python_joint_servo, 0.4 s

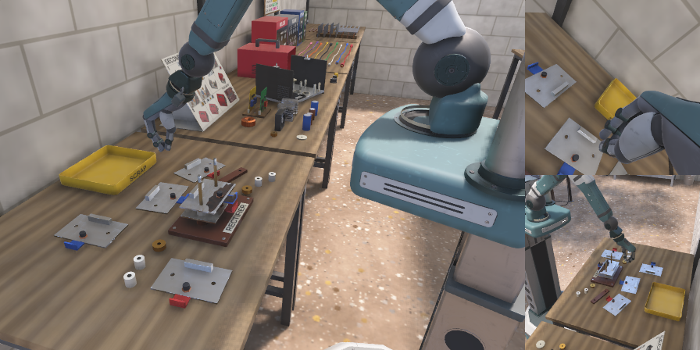R joints -13 41 104 2 -3, 626 141 172, -6 -5 -100, 96 26 -7, 0, tips 16 41 124, 24 54 125, 6 53 125. Torso joints 763. Base. Camera -27 687 552, 48 -73 -49, -83 -56 2
arm.servo_j([-0.221, 0.718, 1.815, 0.031, -0.059])
arm.gripper.move(0.000)
arm.move_thumb(0.016, 0.041, 0.124)
arm.move_index(0.024, 0.054, 0.125)
arm.move_middle(0.006, 0.053, 0.125)
torso.move(0.763)
base.move(0.000, 0.000, 0.000)

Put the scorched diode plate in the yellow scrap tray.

arm.servo_j([-0.240, 0.642, 2.027, -0.105, -0.057])
arm.gripper.move(0.026)
arm.move_thumb(0.015, 0.027, 0.124)
arm.move_index(0.024, 0.067, 0.126)
arm.move_middle(0.006, 0.067, 0.125)
